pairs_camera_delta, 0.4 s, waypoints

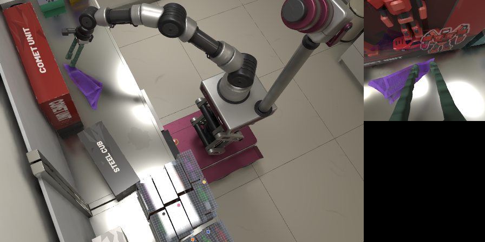R -508 -279 1566, -52 55 66, -46 -83 32, 30. Camera 1837, 10 -39 -91

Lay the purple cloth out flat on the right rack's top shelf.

position x=+39 y=+61 z=-17 rotation rx=-1.0 ry=+8.9 rz=+15.1 grip=+2
